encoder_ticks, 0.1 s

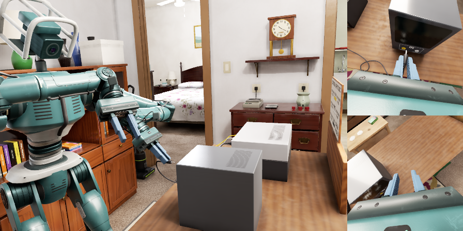R joints 101 13 -90 99 -123 99 98, 527 -15 302, 67 -18 -72, -26 -97 0, 33. L joints 58 45 -72 129 -156 98 85, 469 182 158, 68 16 -71, 24 -97 1, 11. Torso joints 410. Base. Camera 1081 -475 494, -64 75 -20, 77 64 -6
3193,2191,1029,3179,651,3172,3162,33,2703,2563,1230,3513,272,3159,3018,11,410,0,0,2048

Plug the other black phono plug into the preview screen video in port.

3193,2191,1029,3179,651,3172,3162,33,2654,2553,1170,3467,192,3099,3063,0,410,0,0,2048
